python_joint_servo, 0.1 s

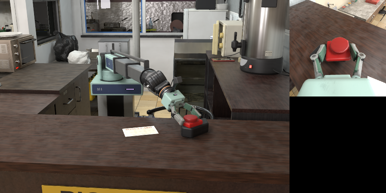R joints -19 95 243 241 28 -35 149, 1101 434 348, 72 54 -44, 60 -80 0, 70. Torso joints 685. Base. Camera 2226 312 784, -95 -4 -30, -4 100 -1
arm.servo_j([-0.337, 1.660, 0.243, 0.241, 0.491, -0.619, 2.596])
arm.gripper.move(0.070)
torso.move(0.685)
base.move(0.000, 0.000, 0.000)

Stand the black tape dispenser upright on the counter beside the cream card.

arm.gripper.move(0.096)
